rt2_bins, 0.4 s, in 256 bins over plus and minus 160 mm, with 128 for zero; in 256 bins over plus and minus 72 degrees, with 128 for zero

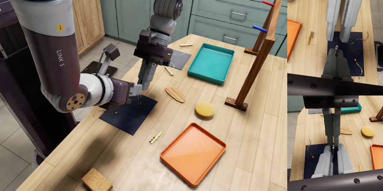R 388 46 134, 9 81 -58, 98 3 20, 16. L 388 90 113, 3 -57 -82, -99 7 -8, 4. Camera 637 -279 531, -39 58 -72, 83 56 0

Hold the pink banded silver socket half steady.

0 126 138 121 128 128 128 220 128 128 128 127 126 132 255
